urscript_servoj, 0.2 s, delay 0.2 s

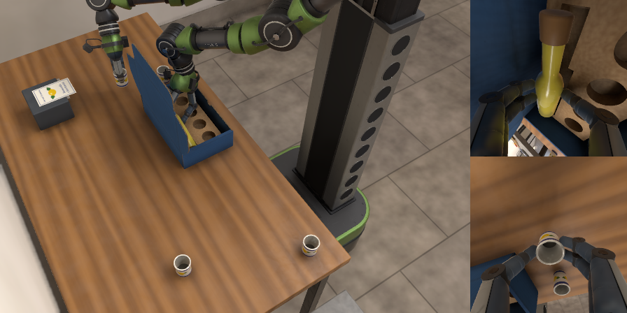R joints 30 15 71 39 -96 75, 507 -390 85, 0 0 -100, -26 -97 0, 31, tips 0 -24 145, 12 25 146, -12 25 146. L joints -56 32 38 0 -86 71, 436 -151 59, 50 35 -79, -83 -6 -55, 38, tips 0 28 145, 12 -29 147, -12 -25 146. Torso joints 787. Base. Camera 787 717 1099, -33 -51 -80, -85 53 1
servoj([0.5271, 0.2551, 1.2339, 0.6767, -1.6704, 1.3126]) # right
rq_move(191) # right
set_thumb([0.000, -0.024, 0.145]) # right
set_index([0.012, 0.025, 0.146]) # right
set_middle([-0.012, 0.025, 0.146]) # right
servoj([-0.9753, 0.5563, 0.6584, -0.0065, -1.4975, 1.2398]) # left
rq_move(179) # left
set_thumb([0.000, 0.028, 0.145]) # left
set_index([0.012, -0.029, 0.147]) # left
set_middle([-0.012, -0.025, 0.146]) # left
set_torso([0.787])
set_base([0.000, 0.000, 0.0000])

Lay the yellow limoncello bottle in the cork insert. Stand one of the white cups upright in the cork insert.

rq_move(222) # right
set_thumb([0.000, -0.006, 0.140]) # right
set_index([0.012, 0.007, 0.140]) # right
set_middle([-0.012, 0.006, 0.140]) # right
servoj([-0.9764, 0.5569, 0.6543, -0.0065, -1.4936, 1.2399]) # left
rq_move(166) # left
set_thumb([0.000, 0.032, 0.145]) # left
set_index([0.012, -0.031, 0.147]) # left
set_middle([-0.012, -0.028, 0.146]) # left
